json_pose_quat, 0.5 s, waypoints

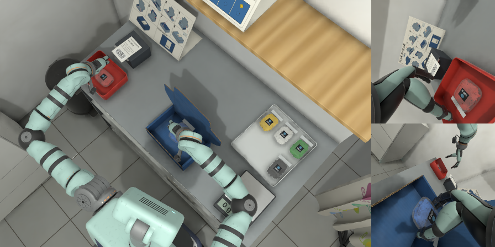R 458 210 112, 21 -1 -98, 7 100 0, 59, tips 13 3 105, 18 75 106, 3 74 105. L 436 652 122, 3 38 -93, -100 1 -2, 76, tips 13 5 104, 18 -83 105, 3 -84 105. Base. Camera 195 -138 1511, 21 24 -95, 69 -73 -3
{"right": {"position": [0.458, 0.210, 0.112], "rotation": [0.105, 0.035, 0.994, -0.002], "gripper": 0.059, "thumb": [0.013, 0.003, 0.105], "index": [0.018, 0.075, 0.106], "middle": [0.003, 0.074, 0.105]}, "left": {"position": [0.436, 0.652, 0.122], "rotation": [0.145, -0.691, 0.696, 0.126], "gripper": 0.076, "thumb": [0.013, 0.005, 0.104], "index": [0.018, -0.083, 0.105], "middle": [0.003, -0.084, 0.105]}, "base": [0.000, 0.000, 0.000]}

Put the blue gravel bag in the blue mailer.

{"right": {"position": [0.462, 0.251, 0.051], "rotation": [0.104, 0.036, 0.994, 0.003], "gripper": 0.044, "thumb": [0.014, 0.021, 0.104], "index": [0.018, 0.062, 0.106], "middle": [0.003, 0.068, 0.105]}}
